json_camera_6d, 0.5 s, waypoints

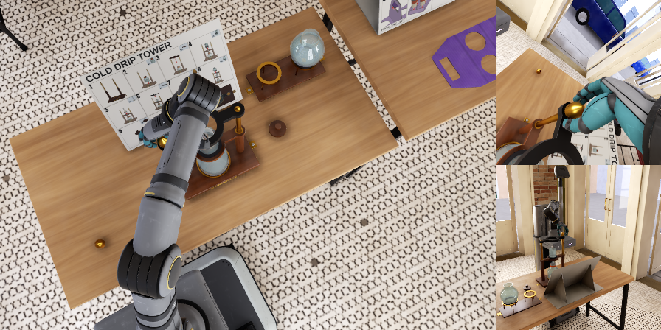R -193 -55 871, 0 24 97, -99 15 -4, 36, tips 12 15 104, 18 63 106, 4 64 105. Base. Camera 1210, 0 -24 -97
{"arm": {"position": [-0.193, -0.055, 0.871], "rotation": [0.161, 0.958, -0.238, -0.987, 0.155, -0.042], "gripper": 0.036, "thumb": [0.012, 0.015, 0.104], "index": [0.018, 0.063, 0.106], "middle": [0.004, 0.064, 0.105]}, "base": [0.000, 0.000, 0.000]}

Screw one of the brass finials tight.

{"arm": {"position": [-0.193, -0.055, 0.871], "rotation": [0.150, 0.960, -0.237, -0.989, 0.143, -0.043], "gripper": 0.018, "thumb": [0.012, 0.024, 0.104], "index": [0.018, 0.052, 0.106], "middle": [0.004, 0.054, 0.105]}, "base": [0.000, 0.000, 0.000]}
